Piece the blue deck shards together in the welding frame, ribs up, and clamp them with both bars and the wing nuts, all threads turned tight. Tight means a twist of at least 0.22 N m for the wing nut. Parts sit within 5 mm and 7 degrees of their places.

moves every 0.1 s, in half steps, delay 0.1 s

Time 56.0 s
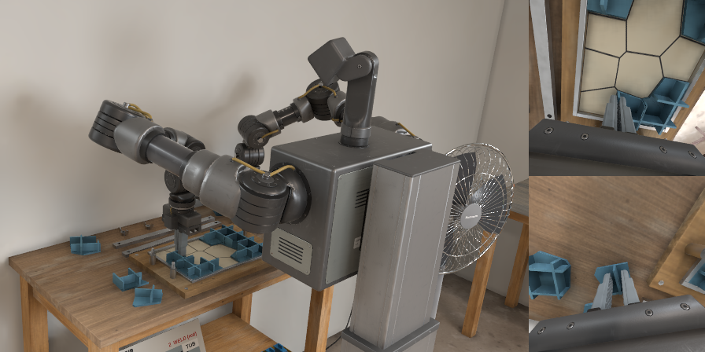C520 R498699703500600500482500402017e551598708 L457694627500600500569500428003e425597584

hold
R500498500500500500483 L499502497500500500514
L500502500
hold
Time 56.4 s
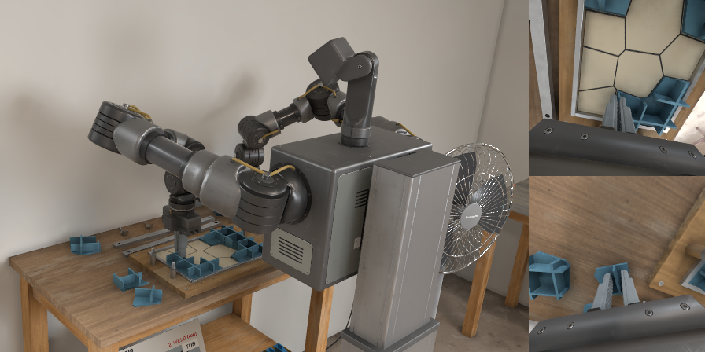C520 R498699703500600500482500402017e551599708 L457695626500600500569500428010e424597583

hold
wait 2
L500496500
R499488497500502500500 L500488500
R495474493500510500500 L499474497
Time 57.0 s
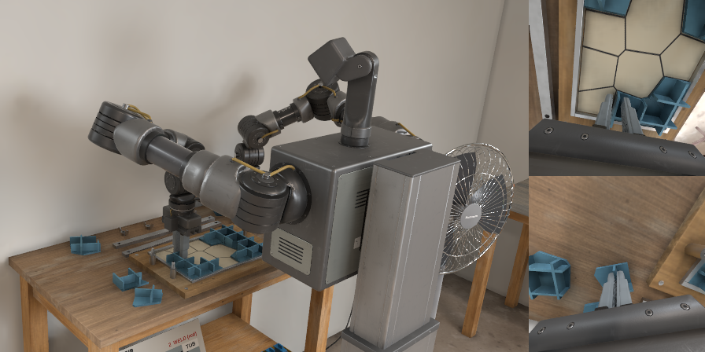C520 R498699703500600500482500402003e551598708 L457695626500600500569500428017e424597583

R483448472500536500500 L489454487
R469434448500566500500 L474440472500502500500
R452442418500596500500 L446452445500504500500e476458425
R440464398501614498500 L420474418500506500500
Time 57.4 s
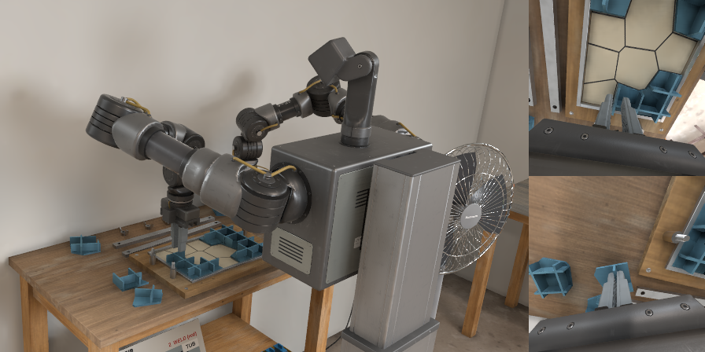C520 R495691699499600500462500408003e550595706 L455687624500600500569500428017e423592579

R433486387499624497500e424514448 L403498400500506500500
R430496387500626500500e421506437 L399512395500508500500
R432500388500626500500e423496429 L410534406
R435500388499626502500e422500422 L428546423500506500500
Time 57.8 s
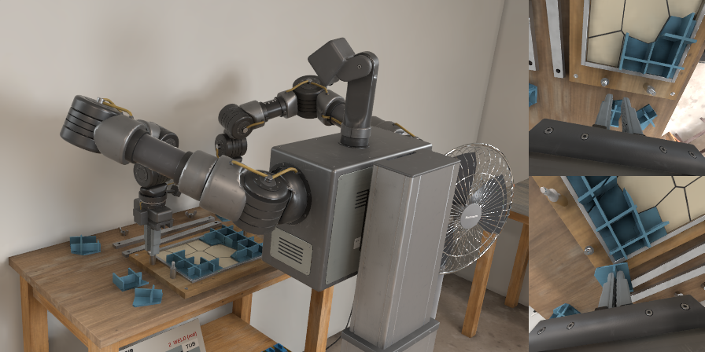C520 R483687679500600500408500462003e537596697 L438685607500600501566500425017e416590557

R435498390499626502500e427502418 L457540455
R439502397499622502500e433510419 L478524478
R450502417500602500500e448504429
R468504443500576500500e463506447 L500502500
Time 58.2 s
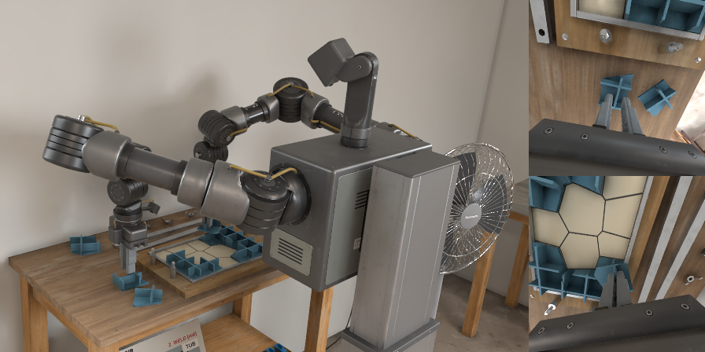C520 R472687660500600500406500534003e523596681 L428692597500600501564500423017e412595544

R484502471500544500500e482506474 L503500502499500502500
R494502490e495504493 L502500501
R500500500499504502500
hold
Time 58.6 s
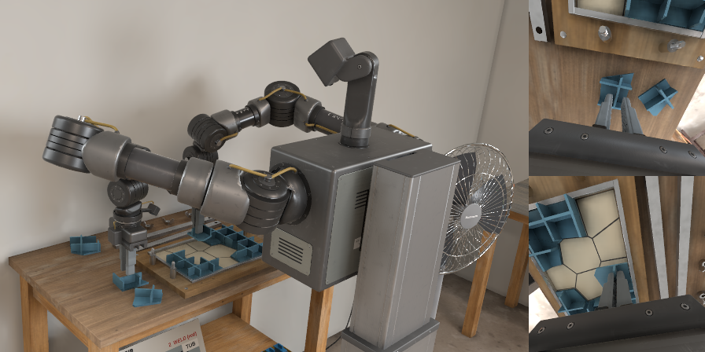C520 R466687650501600500430500572003e518597674 L428693596500600500564500423017e412595544

hold
R500500500
hold
hold
R500500500 L502502501
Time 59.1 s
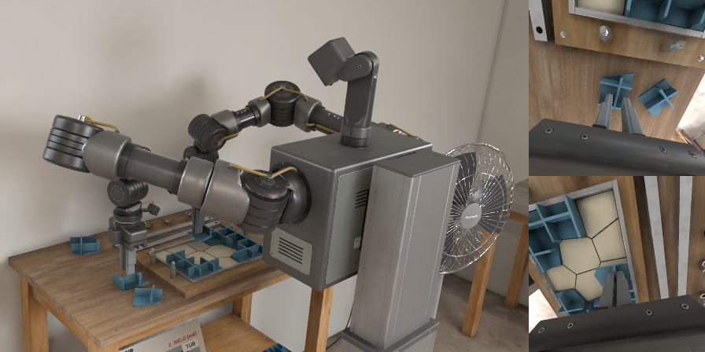C520 R466687650500600500431500572003e518597675 L428693596500600500564500423017e412595544

R500504500 L500508500
R500512500 L500520500
R500522500 L500528500
R500530500 L500532500
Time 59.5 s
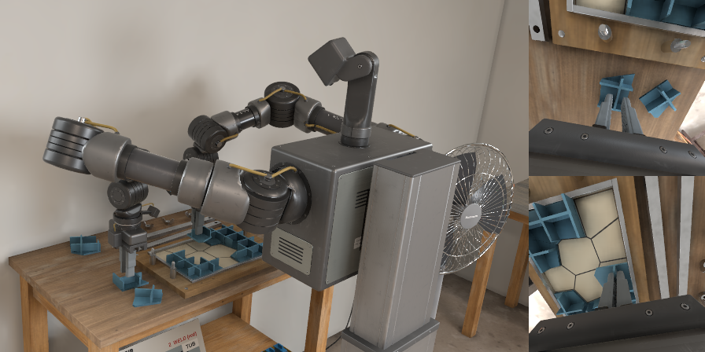C520 R466689650500600500431500572003e518598675 L428695596500600500564501423017e412597545

R500530500 L500524500
R500524500 L500514500
R499516502 L502506501
R500508504
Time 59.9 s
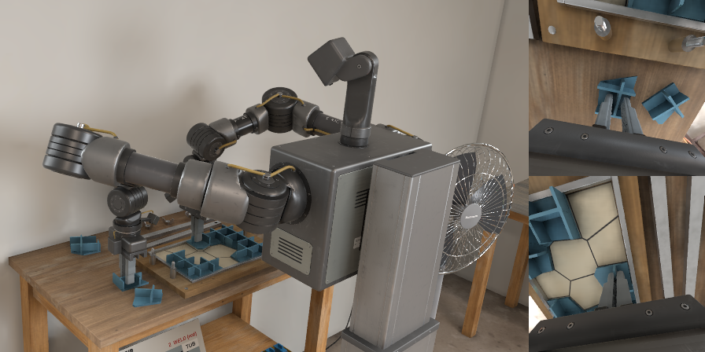C520 R466694650500600500431500572003e517601675 L428699596500600500564500423017e412600546

hold
R501502503
R500502500500500500514 L501500498500500500483
hold
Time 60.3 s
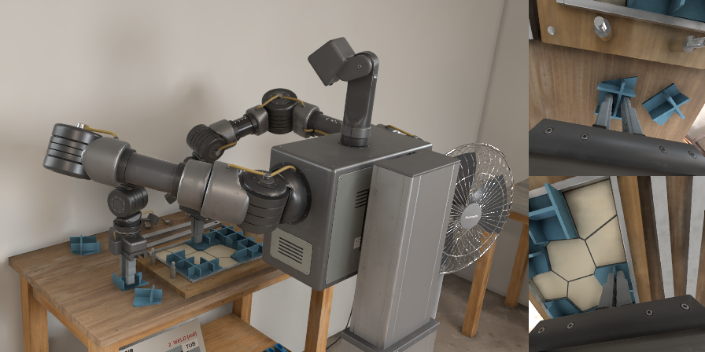C520 R466695650500600500431500572003e517602675 L428699596500600500564500423017e412600546

R500500500
hold
hold
hold
R500492500 L500494500
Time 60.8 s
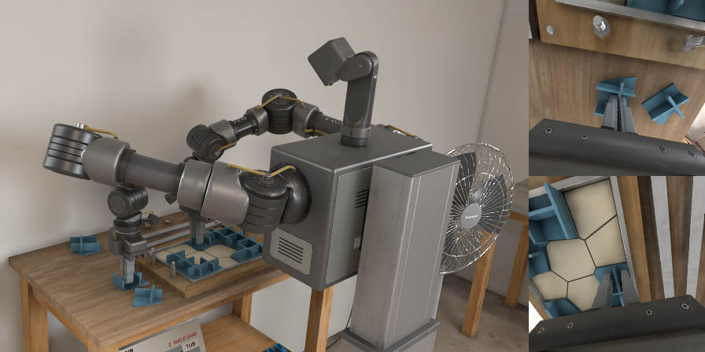C520 R466695650500600500431500572017e517602675 L428699596500600500564500423003e412600546

R500480500 L500484500
R502470505500506500500 L501460503500494500500
R505468516500514500500 L505430507500484500500
R510474543500538500500 L513416519500458500500
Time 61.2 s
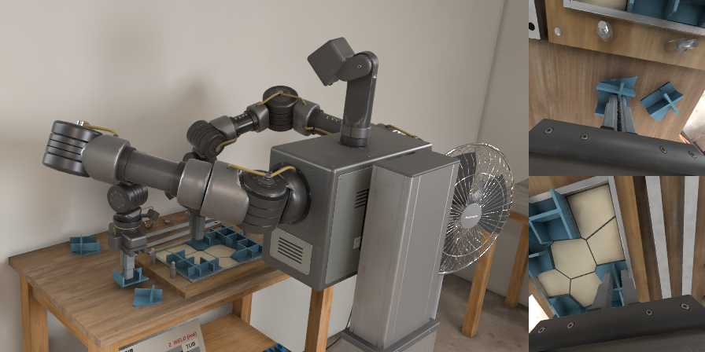C520 R466691651500600500432500574017e518600675 L428695596500600500566501425003e412598545

R517486581500570500500e530486540 L524426534498424499500e515452527
R522496616500596500500e540494555 L533454551498396499500e516468550
R525500640500608500500e547502563 L538478563498382499500e516484566
R527502648500612500500e550506562 L541494566500376500500
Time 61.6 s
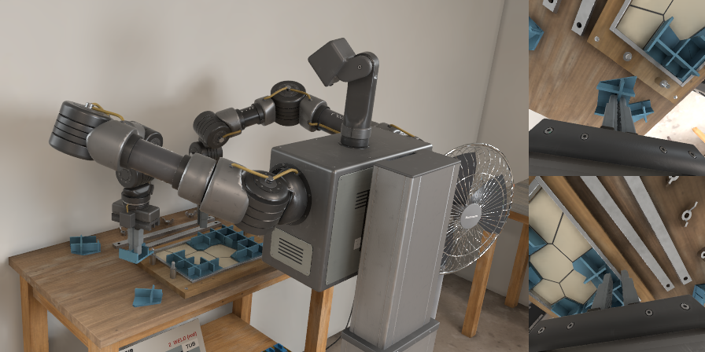C520 R469688667500600500474500597017e523598682 L433682603500600500595500468003e414590549

R528502646500612500500e544508552 L542500565500376500500
R526498645500614500500e537516544 L543500563500374500500
R526498645500614500500e531522535 L543500563500374500500
R527502644500612500500e519530524 L542500565500374500500e530492574
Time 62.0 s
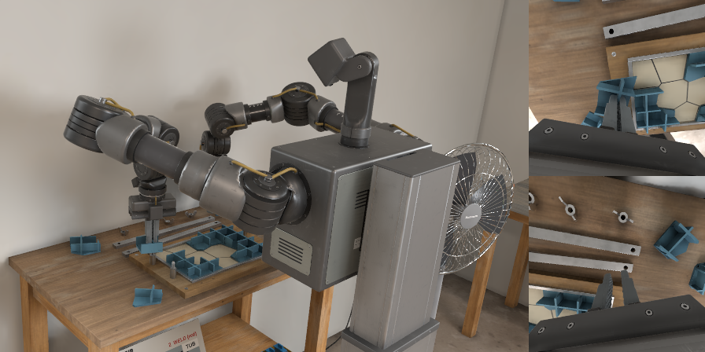C520 R474688696500600499548500588017e531600693 L441682616500600500588500548003e417590563

R526508634503608499500 L542500565500374500500e532492570
R521514606503588499500 L542498565500374500500e533498569
R513522567503560499500 L542498565500374500500e531512568
R504520530502530501500 L541500562500374500500e536500566
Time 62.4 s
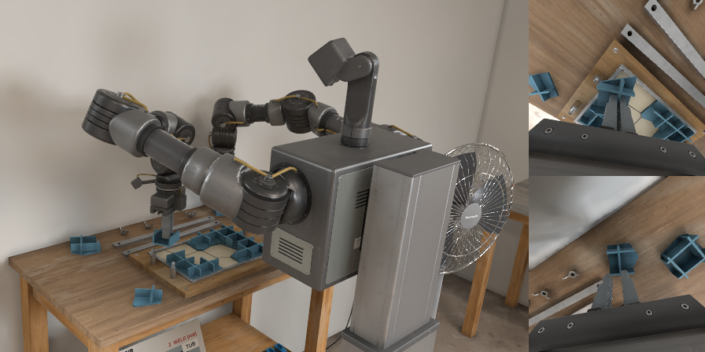C520 R478690718500600500590500544017e533606696 L448682627500600500532500595003e423589576

R501514510502512501500 L541504562500376500500e538500563
L536512555502388501500e531512554
L528528541500410500500
L516530525500440500500
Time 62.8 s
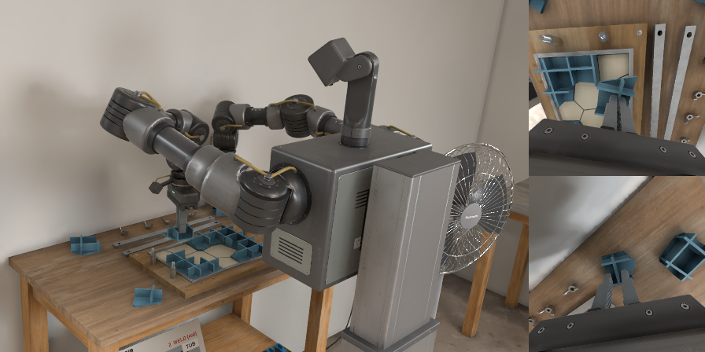C520 R479693722500600500595500531017e532610695 L456683640500600500447500585003e430591589

L506522510500468500500
hold
L501500498
hold
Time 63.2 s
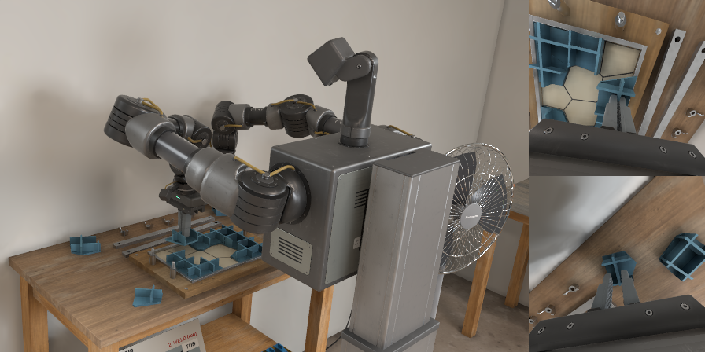C520 R478693722500600500595500531017e532610695 L457687642500600500431500572003e431595593

hold
L500500500
hold
R500500500
R500504500 L500500500
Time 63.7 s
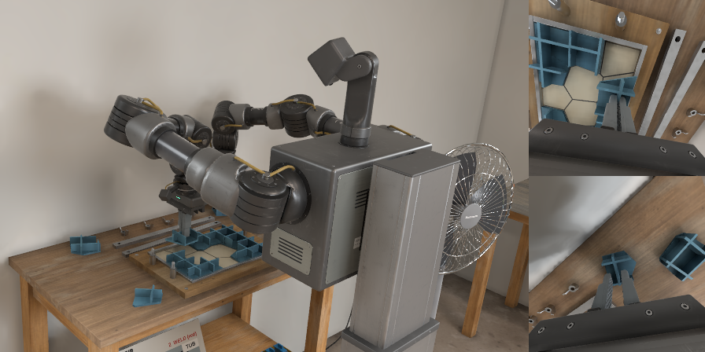C520 R478693722500600500595500531017e532610695 L457687642500600500431500572003e431595593

R500514500 L500508500
R498524499 L500518500
R500528500 L500528500
R500528500 L500532500
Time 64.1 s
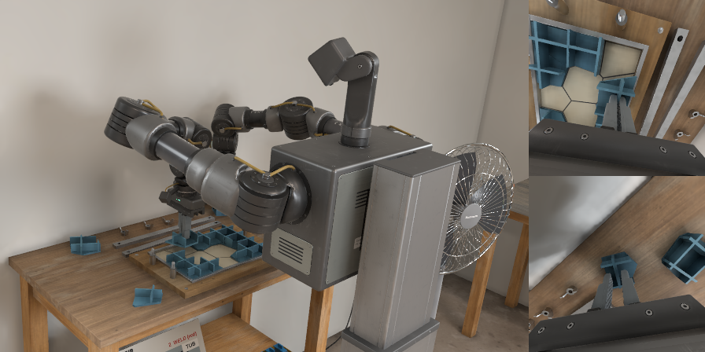C520 R478696722500600500595500531017e532611695 L458689642500600500431500572003e431596593

R500520500 L501530498
L500522500
R500502500 L499512502
L500504504
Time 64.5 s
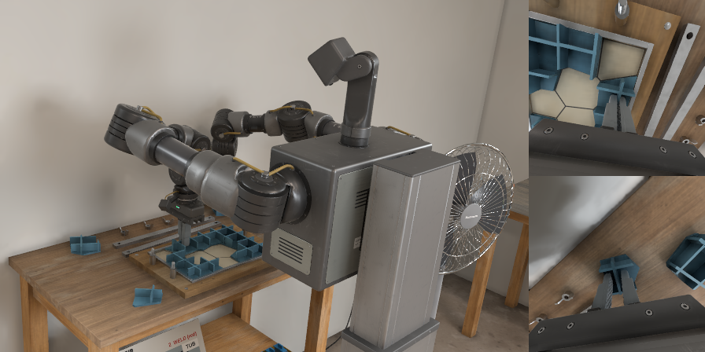C520 R478699722500600500595500531017e531614695 L457695642500600500431500572003e430600594

L500500504
R500500500500500500483 L501502503500500500514
hold
hold
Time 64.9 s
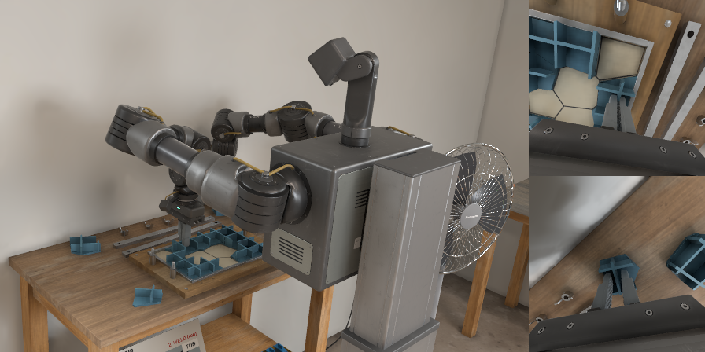C520 R478699722500600500595500531017e532614695 L458695643500600500431500572003e431601594

hold
R500498500 L500498500
R501488494500496500500 L500486500
R503472483500488500500 L499472497500502500500
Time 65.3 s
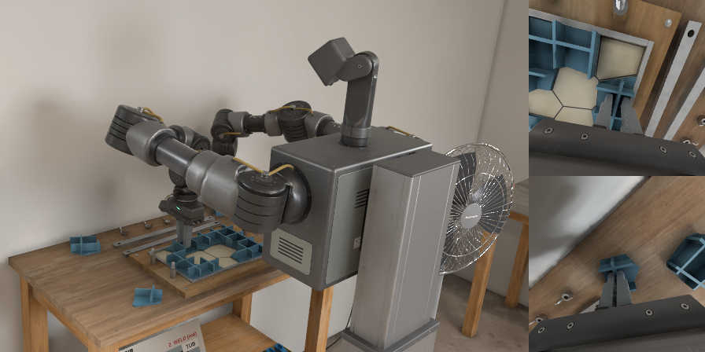C520 R478699722500600500595500531003e531614695 L457695643500600500431500572017e431601594

R504448452500468500500 L497452485500518500500
R508432417500444500500e538426526 L496442466500540500500e489446466
R512440381500426500500e536418518 L490450432500574500500
R519464359498418499500 L485472400500600500500
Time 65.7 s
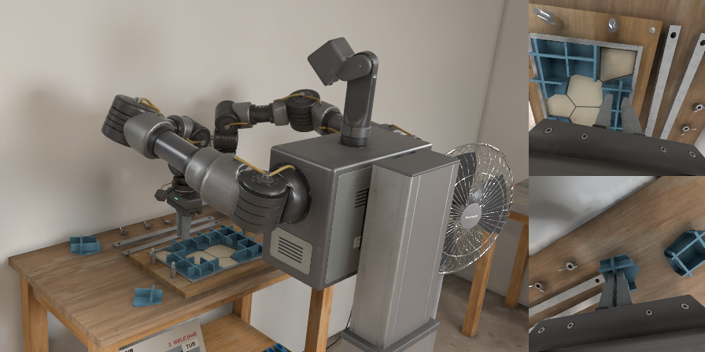C520 R479691714499600501587500549003e536606699 L457688641500600500440500580017e430595591

R519486348497414496500 L478492375500618500500
R515494348499412497500 L476498372500624500500
R515502348498410499500 L476502367498626499500e457486393
R516500349498412499500 L477500370498624499500e463490390
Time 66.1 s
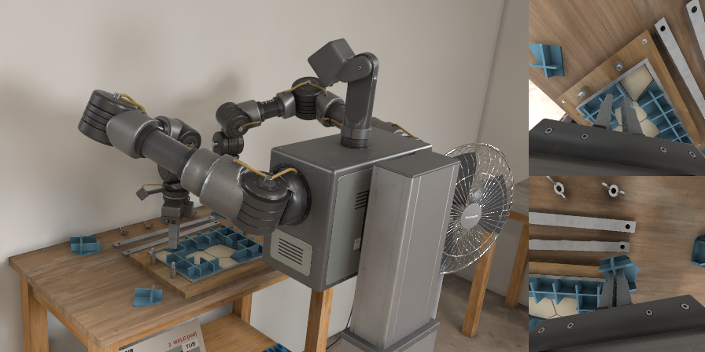C520 R482686683500600501541499591003e538597698 L453684616499600501518499598017e422589574

R519500348498412499500 L479500369498626499500e465496382
R517500347498412499500 L479506369500626500500e470510378
R515500348498412499500 L480524376500622500500
R514500352499414497500e442484424 L482540393500610500500
